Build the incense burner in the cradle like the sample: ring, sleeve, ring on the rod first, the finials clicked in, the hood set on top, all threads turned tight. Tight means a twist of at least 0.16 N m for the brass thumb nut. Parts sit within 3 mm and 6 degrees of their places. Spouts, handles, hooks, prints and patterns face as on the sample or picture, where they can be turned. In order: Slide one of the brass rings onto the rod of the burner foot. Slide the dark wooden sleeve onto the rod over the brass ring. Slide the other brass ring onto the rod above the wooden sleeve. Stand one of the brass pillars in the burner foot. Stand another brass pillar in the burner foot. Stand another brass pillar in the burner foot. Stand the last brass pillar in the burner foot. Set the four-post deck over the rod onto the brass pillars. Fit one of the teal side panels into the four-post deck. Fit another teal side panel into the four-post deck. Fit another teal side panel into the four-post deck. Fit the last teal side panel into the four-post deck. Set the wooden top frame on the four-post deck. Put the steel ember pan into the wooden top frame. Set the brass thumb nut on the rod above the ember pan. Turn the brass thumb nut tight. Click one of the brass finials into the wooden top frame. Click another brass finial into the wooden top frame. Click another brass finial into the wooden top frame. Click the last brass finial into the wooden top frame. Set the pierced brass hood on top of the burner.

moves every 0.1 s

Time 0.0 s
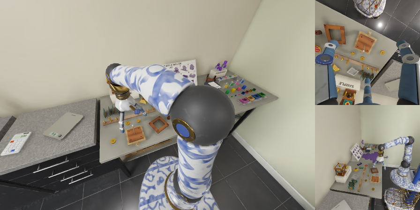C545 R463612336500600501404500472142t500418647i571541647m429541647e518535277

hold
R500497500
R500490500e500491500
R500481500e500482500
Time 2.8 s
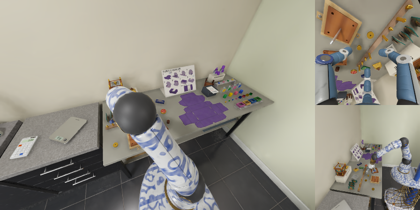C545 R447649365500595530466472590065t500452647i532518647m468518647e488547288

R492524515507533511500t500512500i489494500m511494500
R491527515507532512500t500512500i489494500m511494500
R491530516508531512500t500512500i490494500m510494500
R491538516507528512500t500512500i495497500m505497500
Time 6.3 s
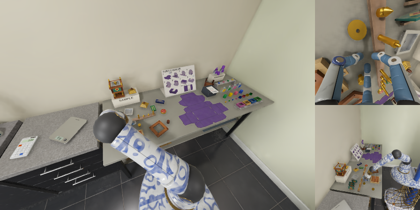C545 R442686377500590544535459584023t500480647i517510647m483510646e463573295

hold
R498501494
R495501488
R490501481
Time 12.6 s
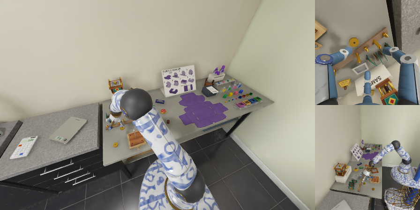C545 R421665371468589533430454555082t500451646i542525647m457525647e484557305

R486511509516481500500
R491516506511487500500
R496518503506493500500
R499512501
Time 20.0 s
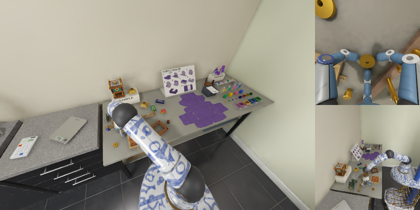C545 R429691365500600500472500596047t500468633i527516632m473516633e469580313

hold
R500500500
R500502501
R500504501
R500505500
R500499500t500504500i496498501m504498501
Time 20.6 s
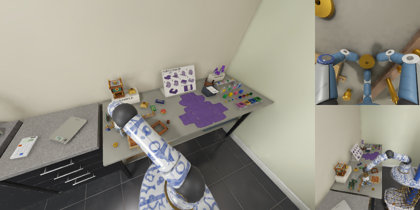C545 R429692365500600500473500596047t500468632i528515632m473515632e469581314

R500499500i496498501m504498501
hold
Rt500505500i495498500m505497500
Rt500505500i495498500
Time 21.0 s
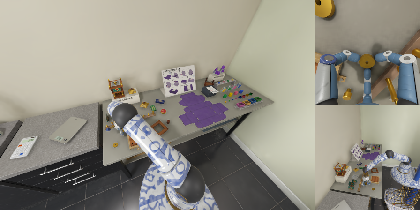C545 R429692365500600500472500596038t500473633i523513633m477513633e469580313

Rt500505500i495497500m504497500
Ri498499500m504497500
Rt500499500m501500500
Rt500502497i494496496m506497496
Rt500507495i489493493m510494493
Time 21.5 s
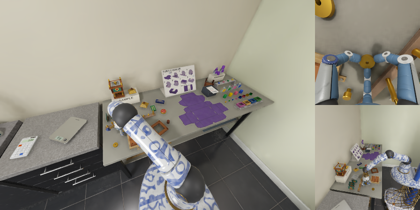C545 R429692365500600500472500596031t500475633i520512633m480511633e469580313

Rt500507496i490494494m509495494
Rt500506497
hold
R500496500
R501487499
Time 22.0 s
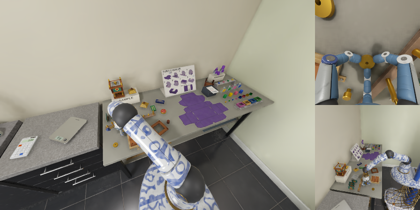C545 R429692365500600500472500596029t500476632i519512632m481511632e469580313

R505475496
R514460491500499499500
R522451486500498499500t500506497i491494495m509494495
R530449481500497500500t500508496i489493493m510494493
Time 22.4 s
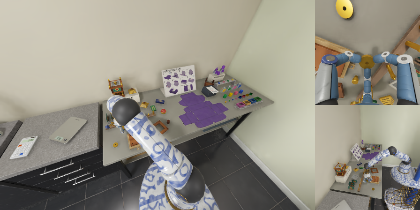C545 R434677362500600500471500596029t500476632i519511632m481511632e475568308

R534450478499497500500i488492493m512493493
R536451477499496499500i488492492
R535453478499496498500
R530461481499497499500t500509495
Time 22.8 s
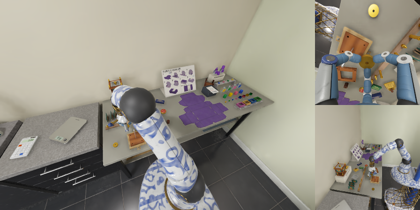C545 R448657353500600500466500594029t500476632i519511632m481511632e489550297

R525468484499498499500
R521475487
R517481489
R512494492
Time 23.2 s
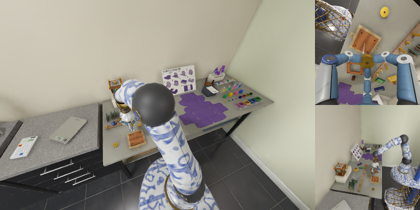C545 R457646347500600500464500593029t500476632i520511632m482511632e499543290

R508503495
R503505498
R502502499
R501501500500499500500t500509496m511492492
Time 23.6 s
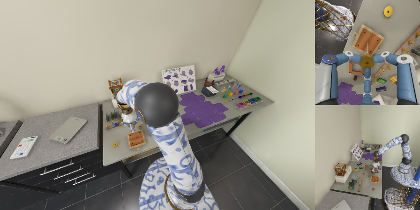C545 R459647346501600500465501593029t500476632i520511632m482511632e500542290

R500500500
hold
hold
hold
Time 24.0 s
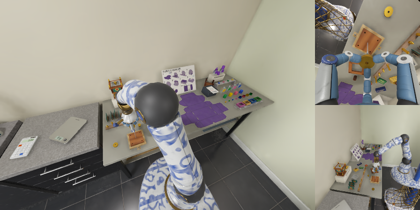C545 R459647346501600500464501593029t500476632i519511632m481510632e500542290

R501510501
R501521502
R501523503
R501519502
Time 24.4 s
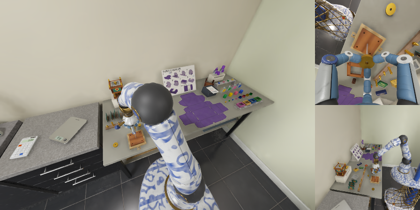C545 R459655346501600499464501593029t500476632i519511632m481510632e497544292

R501511500
Rt500506497i492494495m507494495
R500499500500500500500
hold
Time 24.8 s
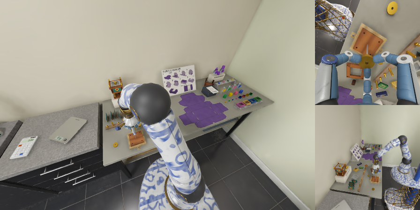C545 R459657346501600499464501593029t500476632i519511632m481510632e496545293

hold
R500502500
R500503501
R500504501
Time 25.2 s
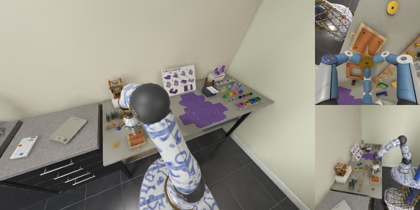C545 R459658347501600499464501593029t500476632i519511632m481510632e496545293

R500504500
R500503499
hold
R500500500
hold
R500501500
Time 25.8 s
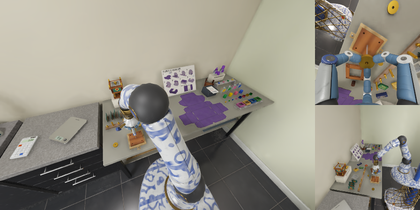C545 R459659347501600500464501593029t500476632i519511632m481510632e495546294

R501509500
R501520500
R500529500
R500534500m508493494
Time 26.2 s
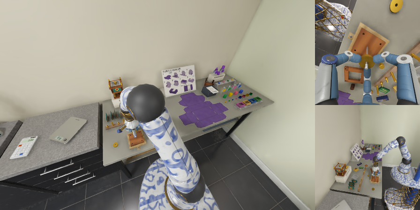C545 R459666347501600499464501593029t500476632i519511632m481510632e492548297

R500533500t500508496i491493494m509492493
R500528500t500509495i489492493m510492492
R500519499m511491492
R500512500
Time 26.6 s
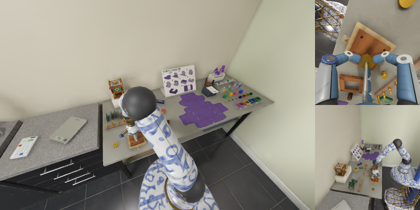C545 R459678346501600499464501593029t500476632i519511632m481510632e487553302

R500505500t500508496i491493494m509493493
R500501500t500506497i493494496m507494495
hold
hold
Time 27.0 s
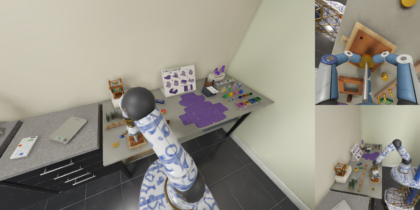C545 R459680346501600499464501593029t500475632i519511632m481510632e487554303

R500500500t500505498i495496497m505495496
Rt500502499i498499499m502498499
Rt500499500i501500500m499500500
R500500500t500499500i501501500m499501500
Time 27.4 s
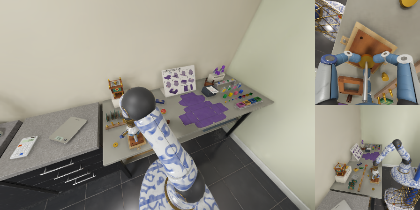C545 R459680346501600500464501593031t500474632i520511632m480510632e487554303

Rt500498500i502501500m498501500
Rt500498500i502501500m498502500
R500498500t500496500i504502500m497502500
R500489500t500498500m496503500e501496493
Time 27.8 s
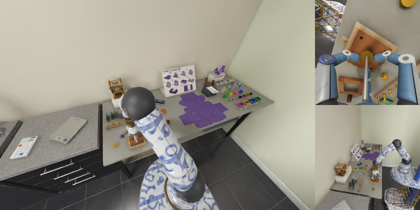C545 R459679346501600499464501593037t500471632i523513633m478512632e487554303

R500478500i503502500
R501467500m498502500
R501459500t500499500i500501500m500501500
R501455500t500500499i498499500m502500500
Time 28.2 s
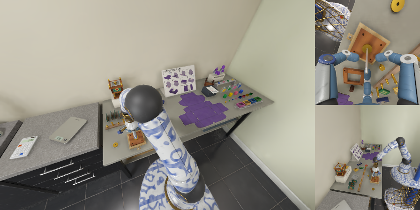C545 R459664346500600500464500593041t500470632i525514633m475514632e491548297

R503456502t500501500i499500500m501500500
R515467510
R528481517499501499500m499500500
R536494522
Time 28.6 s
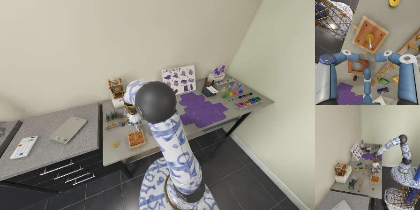C545 R467653351501600499464501593040t500472632i524514633m476514632e499544293

R539502524500501500500
R543508526500502500500
R546511527500502500500
R548513529501503500500
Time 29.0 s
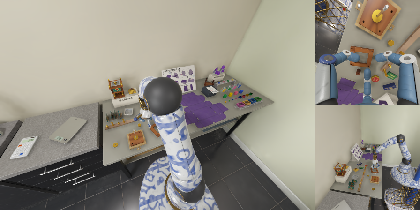C545 R485656362501600499467501594040t500472632i524514633m476514632e503544299

R550513531501503500500
R550513531501503500500
R550515531
R550519530500502500500
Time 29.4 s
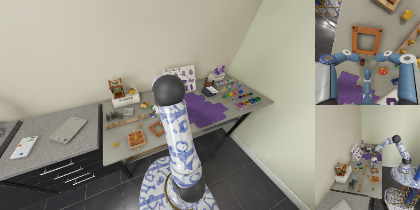C545 R506662375500600499470501595040t500472632i524514633m476514632e508548310

R548523528500502500500
R541531524501502500500e509522532
R531536518
R517531511501501500500
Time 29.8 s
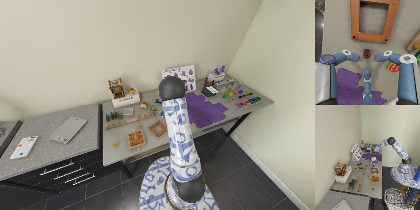C545 R522675384500600499472501596040t500472632i524514633m476514632e513557323

R506522504
R501512500
R500506500
hold
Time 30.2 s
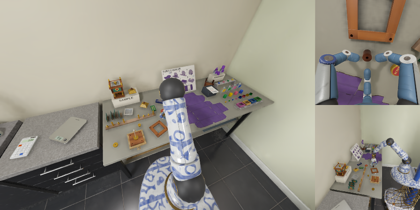C545 R523680385500600500473500596040t500472632i524514633m476514632e513561327

hold
hold
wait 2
R501508500
R503516501t500503500i498498500m502499500
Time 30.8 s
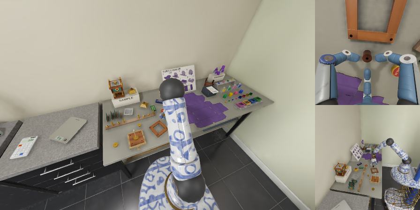C545 R523682385500600500473500596040t500472632i524514633m476514632e513562328

R503519502t500505500i496497500m504498500
R501517501t500505500m504498500
R500510499t500504500i496498500m504498500
R500504500t500503500i495498500m504498500
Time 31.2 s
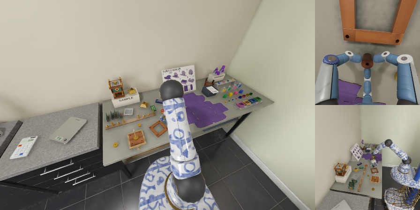C545 R524688385500600500473500596030t500477632i520511633m480512632e514565331

R500500500t500503500i496498500m504498500
Rt500503500i496498500m504498500
Rt500503500i496497500m504498500
Rt500499500i500499500m504498500
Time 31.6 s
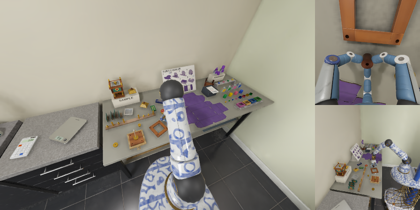C545 R523688386500600500473500596023t500480633i516509633m483510633e514565331

Rt500501498i496498497m503498497
Rt500505496i492496494m507496494
Rt500508495i488494492m510494493
Rt500505498i493496496m506497497
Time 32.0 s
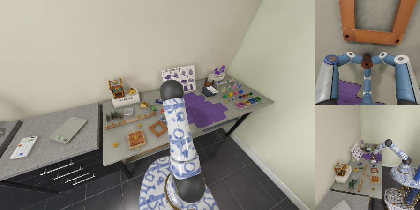C545 R523688386500600500473500596021t500480631i515509632m484508631e514565331

hold
hold
R499490499i493496496
R497479498m507497496
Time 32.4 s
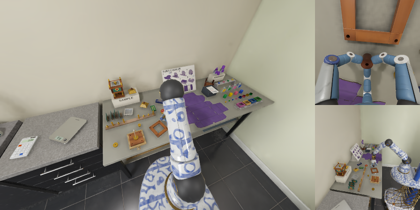C545 R523685385500600500473500596021t500480632i515509632m484509632e514565330

R489467493
R479461487500499500500t500505497
R468460481i492495495m508496495
R461464476500498499500t500506497i491494494m509496495
